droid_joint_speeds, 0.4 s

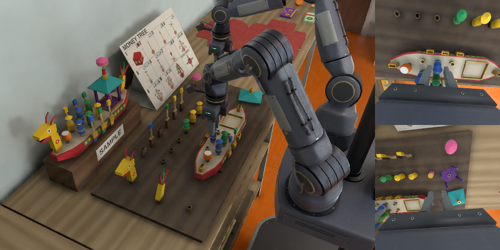R joints 1 32 5 82 -24 70 12, 525 -240 976, 0 0 -100, 0 -100 0, 22. L joints -28 38 -1 102 -22 52 43, 426 32 905, 0 0 -100, 0 -100 0, 31. Torso joints 488. Base. Camera 81 943 1746, 33 -68 -65, -90 -44 0

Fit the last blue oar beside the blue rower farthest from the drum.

[0.00, 0.00, 0.00, -0.01, 0.00, 0.00, 0.00, 0.80, 0.18, 0.08, 0.01, -0.52, 0.05, 0.35, -0.32, 0.76, 0.000, 0.000, 0.000, 0.000]
